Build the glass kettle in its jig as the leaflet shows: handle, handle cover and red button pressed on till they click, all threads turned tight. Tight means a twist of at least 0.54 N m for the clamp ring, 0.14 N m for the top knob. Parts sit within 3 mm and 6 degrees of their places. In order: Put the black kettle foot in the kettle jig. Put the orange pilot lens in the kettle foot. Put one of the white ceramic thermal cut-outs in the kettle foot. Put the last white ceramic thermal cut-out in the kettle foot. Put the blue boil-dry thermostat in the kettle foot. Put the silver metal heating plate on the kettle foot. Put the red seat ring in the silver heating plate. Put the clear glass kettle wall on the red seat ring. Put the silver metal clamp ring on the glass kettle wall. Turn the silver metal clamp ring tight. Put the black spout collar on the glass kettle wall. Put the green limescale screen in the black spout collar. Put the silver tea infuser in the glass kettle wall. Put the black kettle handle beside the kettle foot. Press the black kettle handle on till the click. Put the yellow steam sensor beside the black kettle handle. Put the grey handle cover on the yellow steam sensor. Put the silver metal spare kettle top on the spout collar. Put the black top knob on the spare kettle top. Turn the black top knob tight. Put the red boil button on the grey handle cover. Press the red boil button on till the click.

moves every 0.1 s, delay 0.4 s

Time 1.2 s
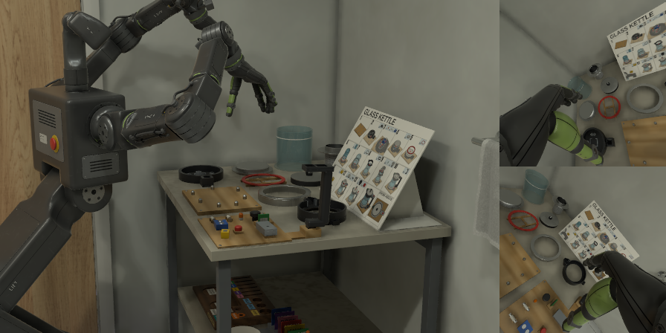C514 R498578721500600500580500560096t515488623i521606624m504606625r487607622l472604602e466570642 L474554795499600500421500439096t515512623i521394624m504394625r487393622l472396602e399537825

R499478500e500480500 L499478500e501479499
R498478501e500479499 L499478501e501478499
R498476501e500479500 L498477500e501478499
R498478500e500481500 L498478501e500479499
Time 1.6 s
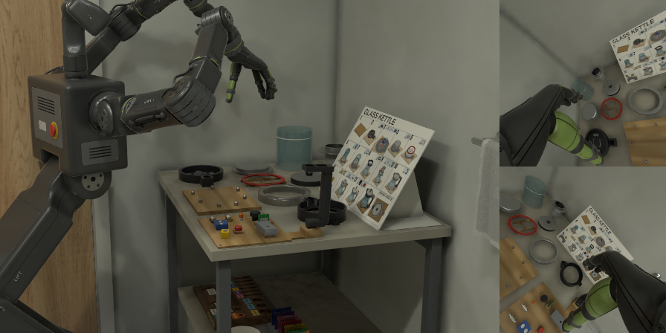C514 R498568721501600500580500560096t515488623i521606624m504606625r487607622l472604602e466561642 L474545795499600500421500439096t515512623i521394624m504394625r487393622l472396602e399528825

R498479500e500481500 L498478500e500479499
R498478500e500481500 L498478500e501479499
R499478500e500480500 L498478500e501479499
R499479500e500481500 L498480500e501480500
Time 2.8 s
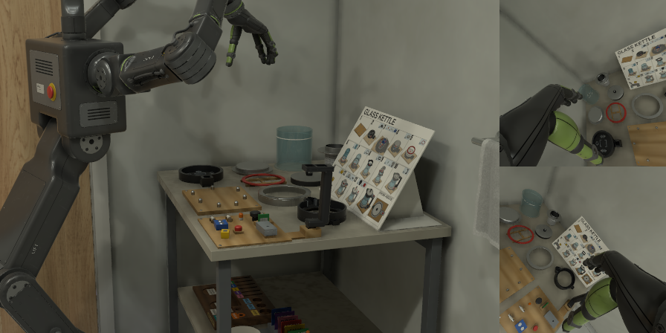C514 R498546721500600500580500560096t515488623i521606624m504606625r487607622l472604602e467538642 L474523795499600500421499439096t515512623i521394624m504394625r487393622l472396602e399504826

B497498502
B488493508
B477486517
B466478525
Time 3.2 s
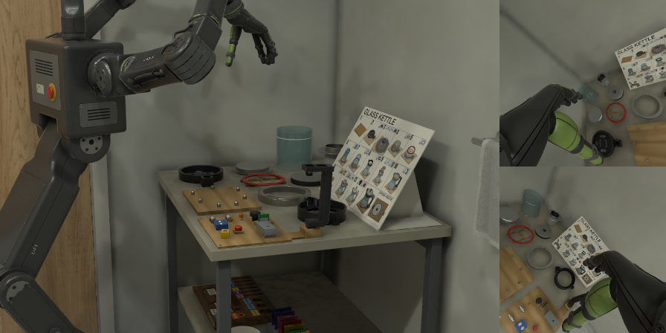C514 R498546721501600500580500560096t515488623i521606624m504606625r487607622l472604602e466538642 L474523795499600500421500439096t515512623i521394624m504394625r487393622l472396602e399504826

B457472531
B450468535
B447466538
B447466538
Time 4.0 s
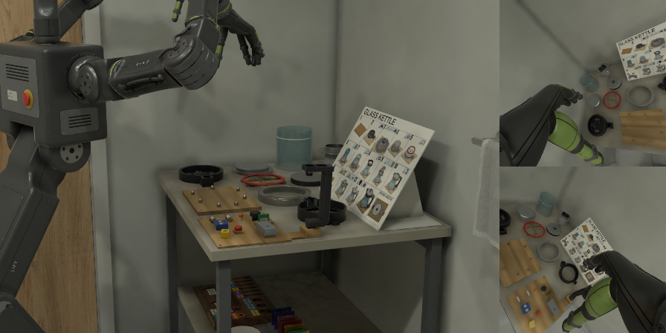C514 R489546705501600500570499571096t515488623i521606624m504606625r487607622l472604602e469538625 L454522775500600500430500429096t515512623i521394624m504394625r487393622l472396602e379503799

B481488513
B492495506
hold
hold
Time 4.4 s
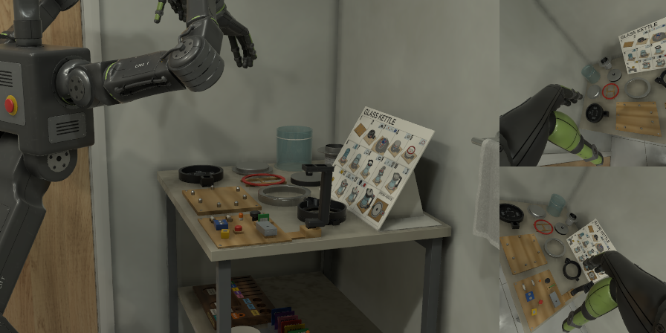C514 R485546695501600500563500577096t515488623i521606624m504606625r487607622l472604602e472537613 L444522762499600500437500422096t515512623i521394624m504394625r487393622l472396602e365504777

hold
hold
hold
hold
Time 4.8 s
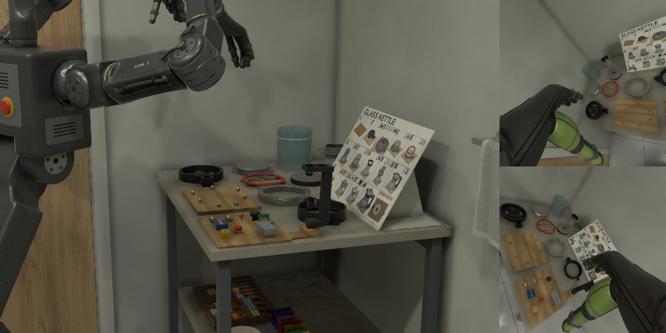C514 R484546694501600500562500578096t515488623i521606624m504606625r487607622l472604602e473536610 L442522760499600500438500421096t515512623i521394624m504394625r487393622l472396602e361504772

hold
hold
hold
L498499500
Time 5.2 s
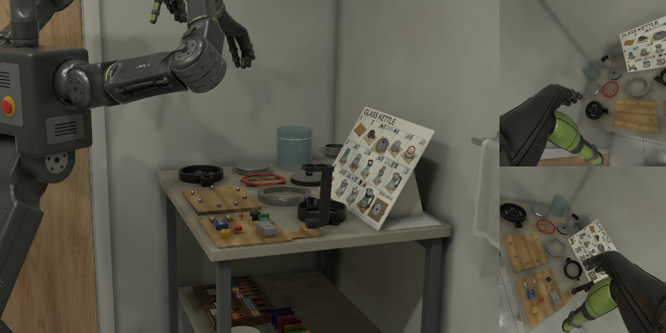C514 R484546694501600500562500578096t515488623i521606624m504606625r487607622l472604602e473538610 L442522760499600500438500421096t515512623i521394624m504394625r487393622l472396602e362504771

L499500497499500500500
L501502494497501499500
L504506491494502498500
L506511488491503497500
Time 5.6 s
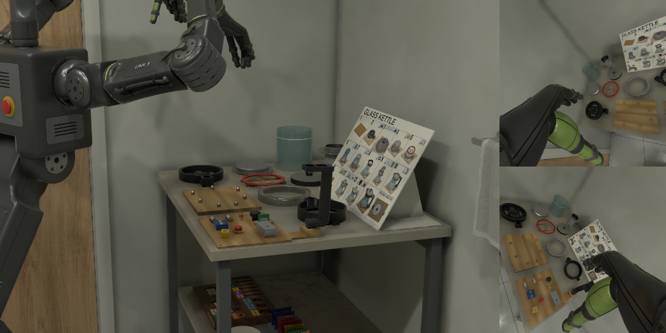C514 R484546695501600500562500578096t515488623i521606624m504606625r487607622l472604602e473537610 L442523760499600500438499421096t515512623i521394624m504394625r487393622l472396602e362504771

L509514484487504496500
L510515478482504496500e505513508
L511516472478504496500e506515508
L511516467475504495500e507520511
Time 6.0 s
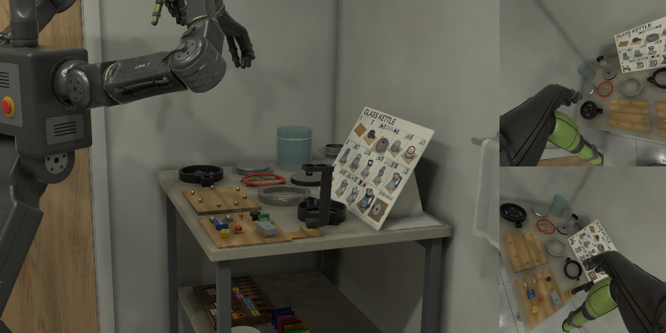C514 R484546694501600500562500578096t515488623i521606624m504606625r487607622l472604602e473538610 L444525757501600494437496423096t515512623i521394624m504394625r487393622l472396602e363505772

L510514462471503495500e508525513
L508509459466502496500e508528513
L505504457462502497500e508531513
L503496458457500499500e507536514
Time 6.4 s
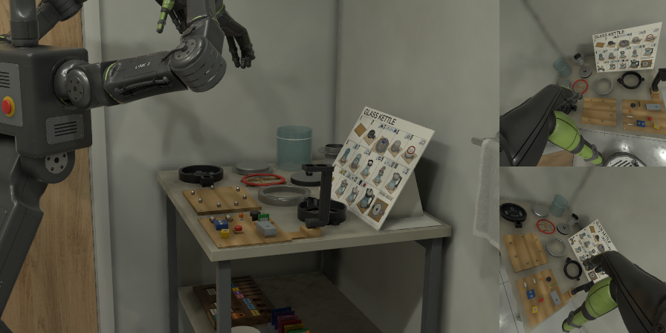C514 R484546694501600500562500578096t515488623i521606624m504606625r487607622l472604602e473537610 L449532746505594466432479430096t515512623i521394624m504394625r487393622l472396602e365511776

L500487461454499501500e507540513
L498479466450498504500e505543512
L496471475446497507500e503546511
L495464488443496510500e502549509
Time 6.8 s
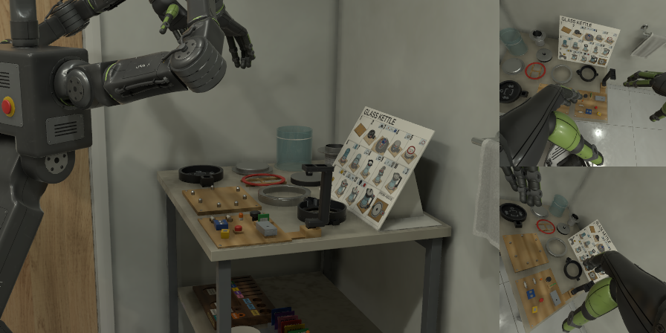C514 R484546694501600500562500578096t515488623i521606624m504606625r487607622l472604602e473538610 L453534726508565424428451451096t515512623i521394624m504394625r487393622l472396602e368522782

L495460503441497514500e499553507
L496460520439498518500e497554504
L498464538437499521500e495555501
L501473554436500523500e492556498
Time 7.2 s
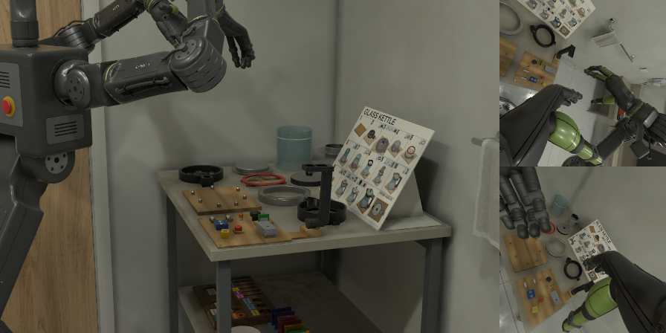C514 R484546694501600500562500578096t515488623i521606624m504606625r487607622l472604602e473538610 L453521712510496401434425497096t515512623i521394624m504394625r487393622l472396602e369540787

L503486567434503525500e490557494
L504501577433505525500
L505521584433507526500
L505540584433509526500
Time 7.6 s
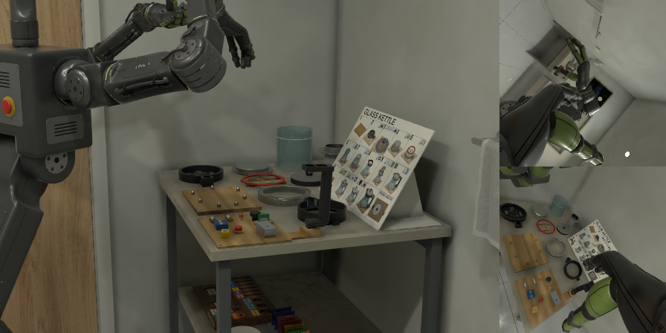C514 R484546694501600500562500578096t515488623i521606624m504606625r487607622l472604602e473538610 L453502725525423441454437563096t515512623i521394624m504394625r487393622l472396602e368562789

L503558579432510525500
L499574570433510524500
L495586558434511522500
L490595544435510520500
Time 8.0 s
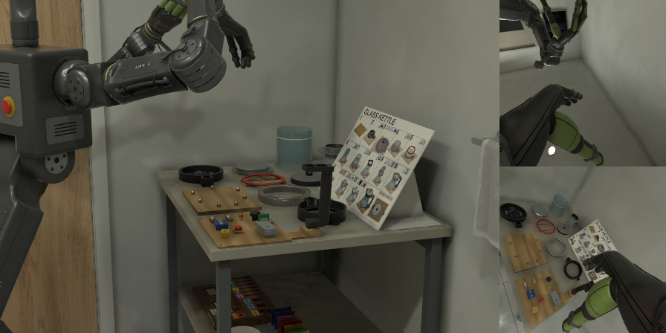C514 R484546694501600500562500578096t515488623i521606624m504606625r487607622l472604602e473538610 L457506761557421521474507596096t515512623i521394624m504394625r487393622l472396602e362586786

L482601532436508520500
L473598526443503521500
L463588526454498522500e466522481
L455576528466494523500e467514488
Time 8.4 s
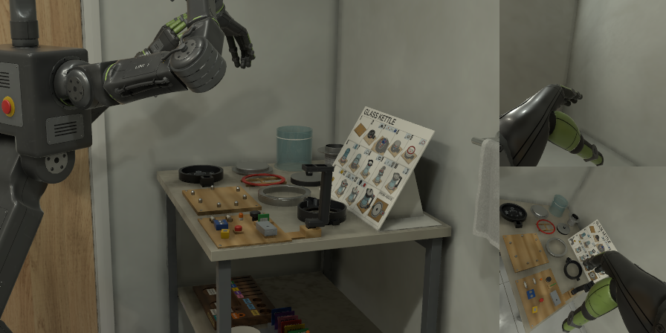C514 R484546694501600500562500578096t515488623i521606624m504606625r487607622l472604602e473538610 L457541791582489556473579555096t515512623i521394624m504394625r487393622l472396602e351606777

L448564529475491523500e468508494
L444554527481490523500e469504498
L443546523485491523500e471501500
L443539518487492522500e473499501
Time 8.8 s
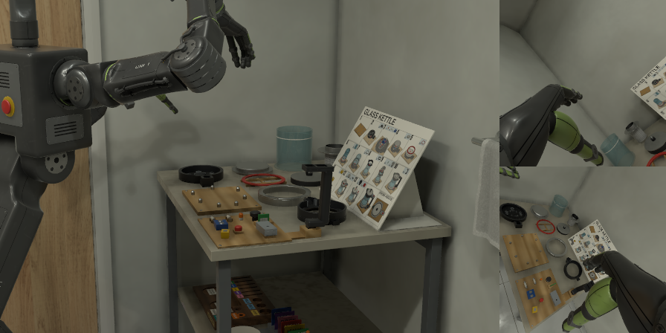C514 R484546694501600500562500578096t515488623i521606624m504606625r487607622l472604602e473538610 L445583803577552537448585489096t515512623i521394624m504394625r487393622l472396602e337620766

L443534513487492520500e475498501
L445528508488493519500e476497501
L448523505490494517500e478496502
L451518502491494516500e480496501
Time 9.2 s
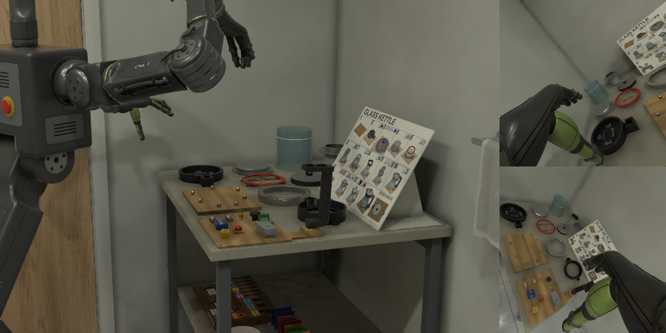C514 R484546694501600500562500578096t515488623i521606624m504606625r487607622l472604602e473538610 L421608813550583526428556460096t515512623i521394624m504394625r487393622l472396602e323622765

L456515500491495514500e483496501
L461510499492496512500e485495501
L466508498493496511500e487496501
L471505497495497509500e490496501
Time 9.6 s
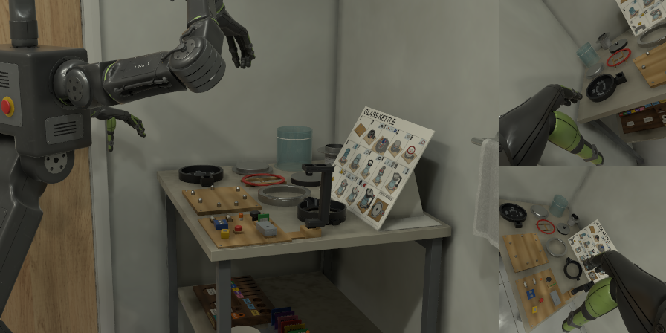C514 R484546694501600500562500578096t515488623i521606624m504606625r487607622l472604602e473538610 L397620816524596514421528445096t515512623i521394624m504394625r487393622l472396602e312621765

L477504498496497507500
L483503498497498505500
L489501498498499504500
L494500499
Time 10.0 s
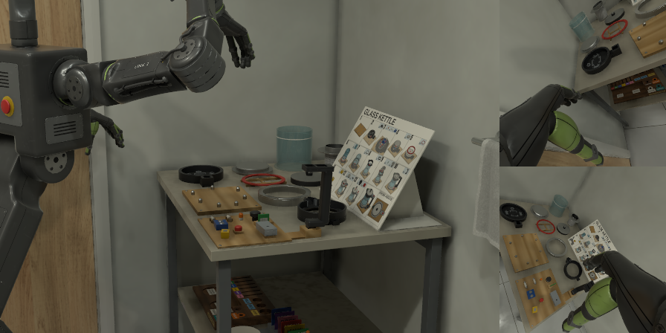C514 R484546694501600500562500578096t515488623i521606624m504606625r487607622l472604602e473538610 L381625815507600504422508438096t515512623i521394624m504394625r487393622l472396602e305620765

hold
hold
L499499500
hold
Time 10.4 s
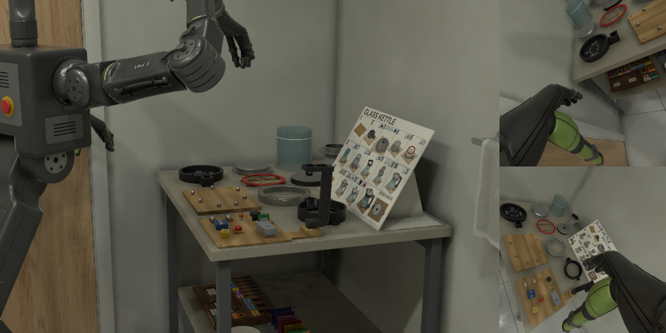C514 R484546694501600500562500578096t515488623i521606624m504606625r487607622l472604602e473538610 L374627814500600500423500436096t515512623i521394624m504394625r487393622l472396602e302619765

hold
L498498499
hold
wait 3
R498499500501500501500
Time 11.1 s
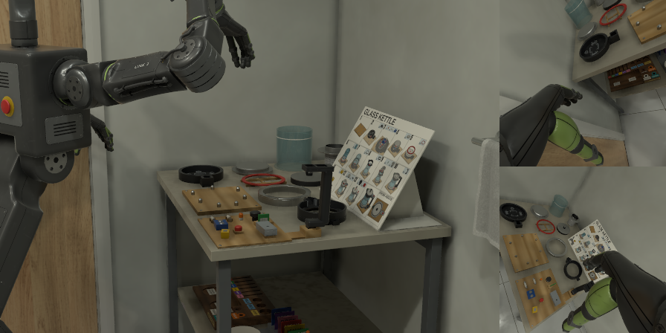C514 R484546694501600500562500578096t515488623i521606624m504606625r487607622l472604602e473538610 L374626814500600500423500436096t515512623i521394624m504394625r487393622l472396602e302618765

R495500502502501503500
R492501505503502506500
R490502507504502509500
R487501509506503512500
R484501511508504515500e499502498
R481500512508505519500e498500497
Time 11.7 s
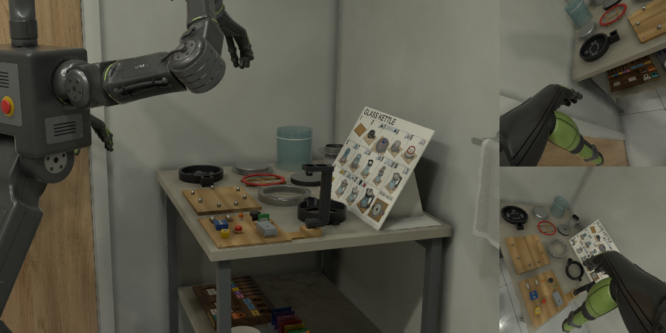C514 R483546695497600502563500578096t515488623i521606624m504606625r487607622l472604602e473538610 L374626814500600500423500436096t515512623i521394624m504394625r487393622l472396602e301618765

R479498513509507522500e499502498
R477496515509508525500e499502497
R476494516509509529500e499502498
R476490517509511533500e500503499
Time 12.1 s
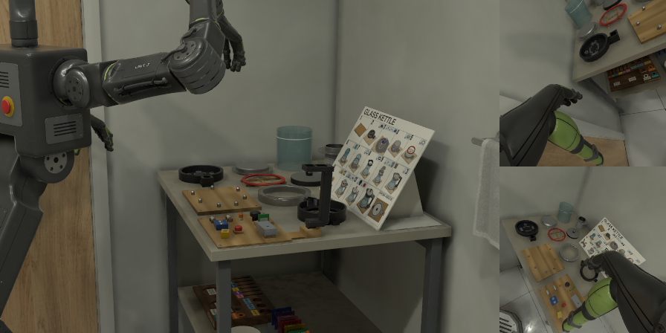C514 R476548700478597512566506575096t515488623i521606624m504606625r487607622l472604602e473539610 L374627814500600500423500436096t515512623i521394624m504394625r487393622l472396602e301618765

R477486517509513537500e499504497
R479481517508514540500e499504497
R482477516506515544500e499503498
R487473516504516548500e500504499
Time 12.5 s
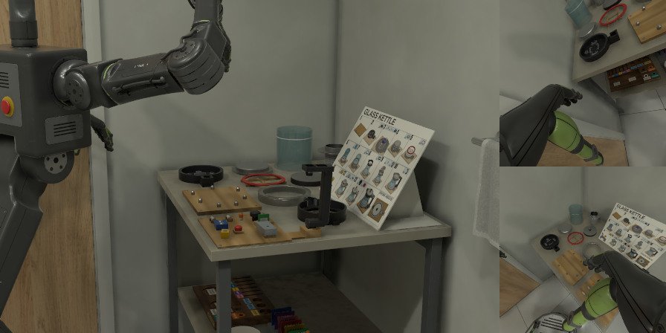C514 R466545707445579528569524568096t515488623i521606624m504606625r487607622l472604602e473539609 L374627814500600500423500436096t515512623i521394624m504394625r487393622l472396602e301618765

R494470516503517552500e500505499
R502469515501517555500e500507498
R511469514499517559500e499505498
R520471513497516562500e500506499
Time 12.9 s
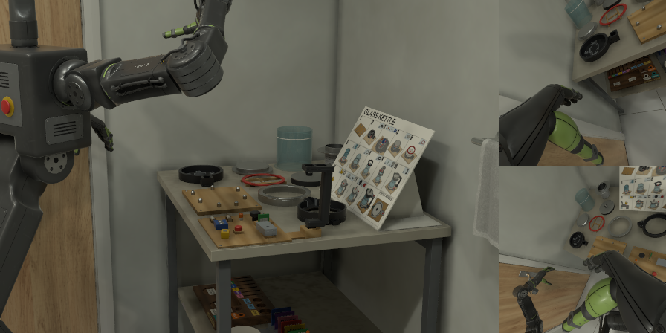C514 R456535716419531550557558558096t515488623i521606624m504606625r487607622l472604602e472540608 L374626814500600500423500436096t515512623i521394624m504394625r487393622l472396602e301618765

R530475512495515564500e500505498
R538481510494514567500e500506498
R544490509494513570500
R546499507494510571500
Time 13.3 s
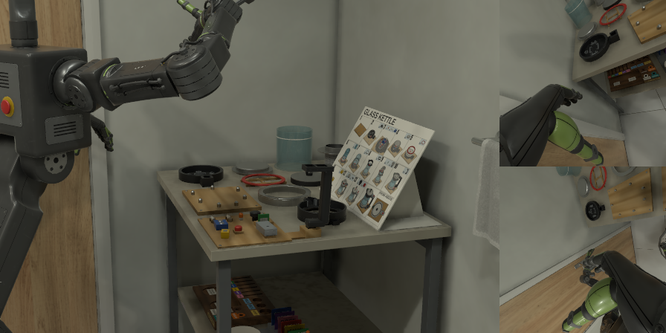C514 R460520723437466570507587549096t515488623i521606624m504606625r487607622l472604602e472542607 L374627814500600500423500436096t515512623i521394624m504394625r487393622l472396602e301619765

R543507506495507572500e502510500
R536513506496504572500e504514502
R525518509498500572500e507517505
R514522513499496571500
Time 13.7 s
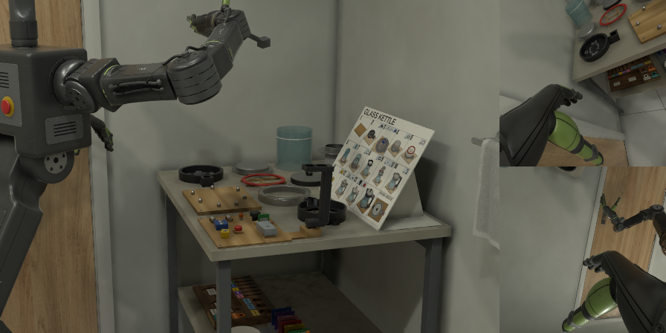C514 R480513728506441581436560548096t515488623i521606624m504606625r487607622l472604602e472544607 L374626814500600500423500436096t515512623i521394624m504394625r487393622l472396602e301618765

R504524517499494571500
R497527521497493570500
R493530524495495567500
R495532522491500557500e513515522
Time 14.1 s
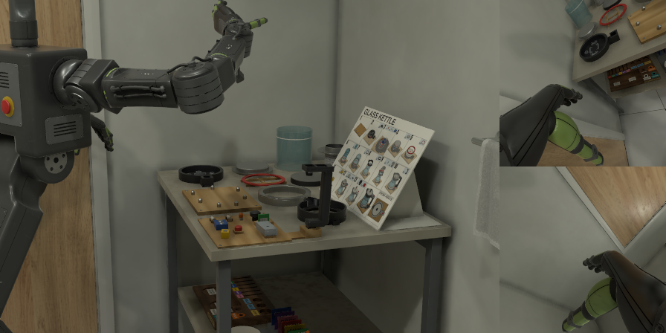C514 R497521731554482582417476550096t515488623i521606624m504606625r487607622l472604602e474549608 L374626813500600500423500436096t515512623i521394624m504394625r487393622l472396602e301618765

R500534516487505542500e509509517
R504533508484509528500
R506533502482510520500
R505533499481509516500
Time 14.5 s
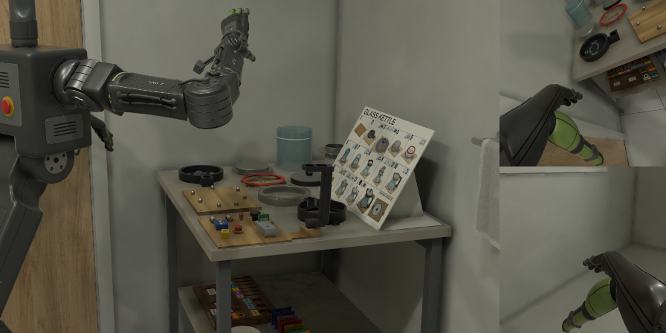C514 R496536740537538585473417549096t515488623i521606624m504606625r487607622l472604602e478558615 L374627814500600500423500436096t515512623i521394624m504394625r487393622l472396602e301618765

R502531496481508513500
R498530493481507512500
R496527491482506511500 L499499500
R494525490482505509500
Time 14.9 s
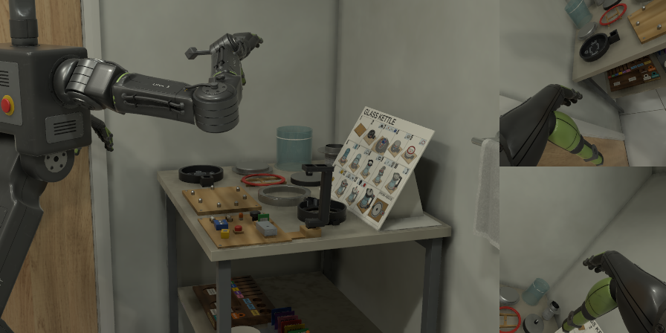C514 R497552743525569568513428568096t515488623i521606624m504606625r487607622l472604602e482561622 L374627814500600500423500436096t515512623i521394624m504394625r487393622l472396602e301618765

R492522489483505508500
R491519488484504508500
R491517487485503507500
R491514487486502505500
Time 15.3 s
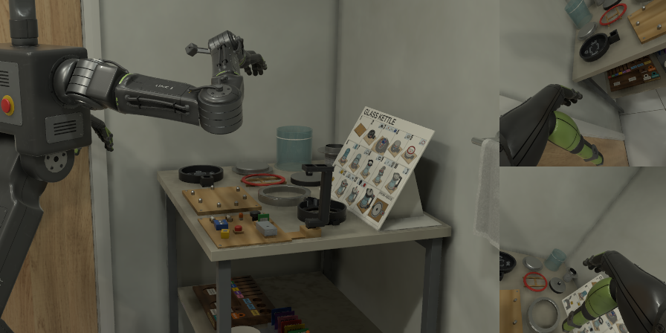C514 R496566740516588544532453582096t515488623i521606624m504606625r487607622l472604602e484563627 L374627814500600500423500436096t515512623i521394624m504394625r487393622l472396602e301618765

R491512488487502505500
R492509489489502504500
R493507490490501503500
R494505491492500503500
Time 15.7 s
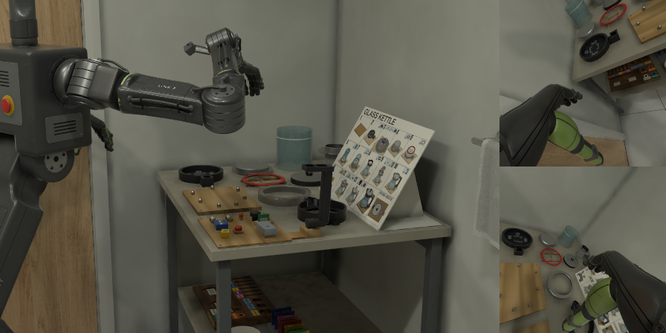C514 R493575734507597522541477588096t515488623i521606624m504606625r487607622l472604602e485563631 L374627814500600500423500436096t515512623i521394624m504394625r487393622l472396602e301618765

R495503492494500502500
R496502494495501501500
R497501496
R498500498499500500500
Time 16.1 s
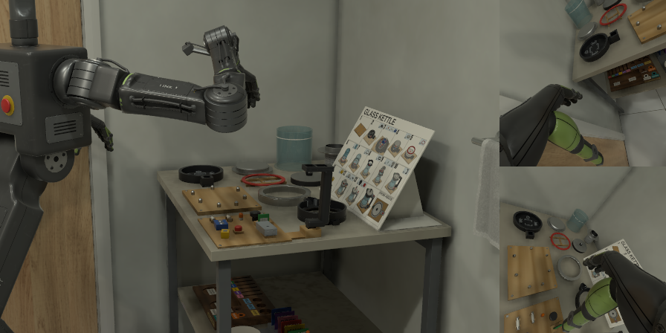C514 R489580729502600506543494590096t515488623i521606624m504606625r487607622l472604602e486563634 L374627814500600500423500436096t515512623i521394624m504394625r487393622l472396602e301618765

hold
hold
hold
hold
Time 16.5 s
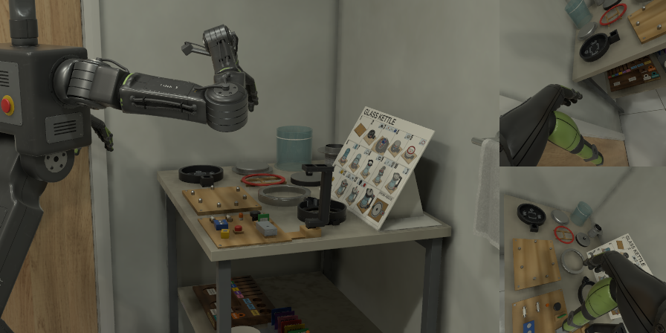C514 R488581726500600500544500590096t515488623i521606624m504606625r487607622l472604602e486563635 L374627814500600500423500436096t515512623i521394624m504394625r487393622l472396602e301618765

hold
R498498499
hold
R499498499
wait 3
Rr500498500
Ri501500500m501500500r500475500l501490505
Ri502500500m502500500r501445484l504460505
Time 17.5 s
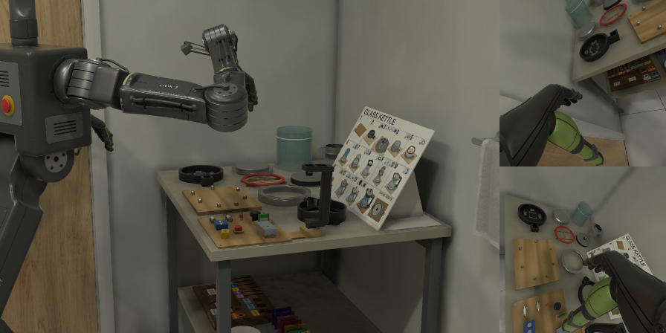C514 R488581726500600500544500590096t515488623i521606624m504606625r487607622l472604602e486563635 L374627814500600500423500436096t515512623i521394624m504394625r487393622l472396602e301618765

Rr502440459l507437484
Ri502500500r502460446l506447458
Rl503474456
Rl501496471
hold
R498500501t500506501i500491501m500493500r500500498l500500495
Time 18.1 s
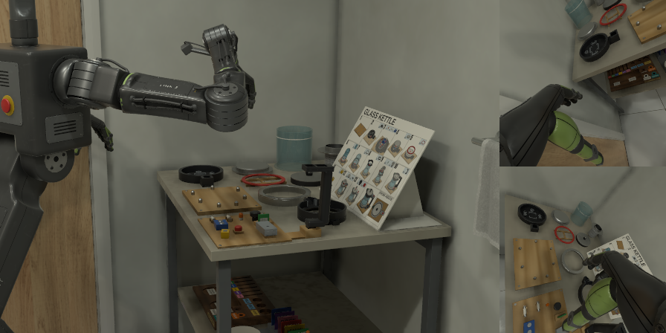C514 R488581726500600500544500590096t515488623i523605624m506606625r488554607l476565607e486563635 L374627814500600500423500436096t515512623i521394624m504394625r487393622l472396602e301618765

R496504507t500512501i500485501m500488500
R492509516501500500500t500513501i500486501m500488500
R488516527503500499500t500513500i500489500m500488500
R485521535504499498500t500512500i500489500m500488500
